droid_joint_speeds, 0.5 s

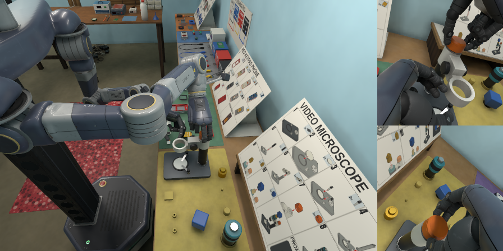R joints -2 94 -97 59 71 -116 142, 552 -74 199, 5 -3 -100, 7 -100 3, 32, tips 15 23 124, 24 71 125, 6 70 125, -10 43 56, -22 42 51. L joints -81 -10 59 115 30 -46 48, 439 -33 141, 9 -86 -50, -99 -11 0, 30, tips 15 -24 124, 24 -70 126, 6 -69 125, -10 -40 66, -22 -39 60. Torso joints 587. Base. Camera 461 -567 739, 5 70 -71, 100 -6 1

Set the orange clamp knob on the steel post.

[0.00, 0.00, 0.00, -0.01, 0.00, 0.00, -0.01, 0.52, -0.006, -0.053, 0.010, 0.003, 0.037, 0.006, -0.001, 0.030, 0.006, 0.000, -0.005, 0.008, -0.001, -0.002, 0.007, 0.00, 0.00, 0.00, 0.00, 0.00, 0.00, 0.00, 0.69, 0.000, 0.000, 0.000, 0.000, 0.000, 0.000, 0.000, 0.000, 0.000, 0.000, 0.000, 0.000, 0.000, 0.000, 0.000, 0.000, 0.000, 0.000, 0.000]
